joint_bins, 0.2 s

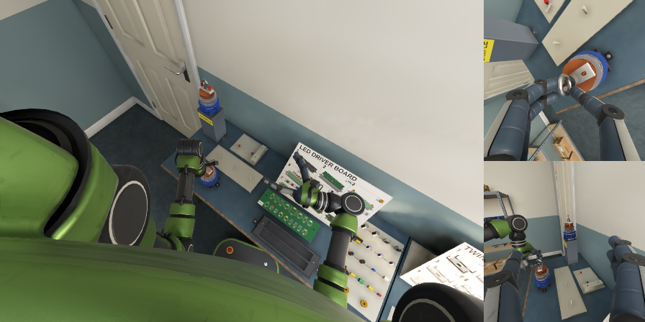R joints 4 -16 110 91 -102 4, 418 -12 398, 53 85 0, 85 -53 0, 126, tips 0 -75 146, 12 74 147, -12 74 147. L joints 18 -11 109 2 -108 9, 420 334 186, 45 21 -87, -77 -39 -50, 15, tips 0 16 145, 12 -16 147, -12 -15 146. Torso joints 839. Camera 91 21 1025, 43 15 -89, 33 -94 0

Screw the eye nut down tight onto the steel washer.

128 128 128 128 128 128 255 128 128 128 128 128 128 128 128 128 136 134 123 113 129 53 23 128 128 128 128 128 128 128 128 128 128
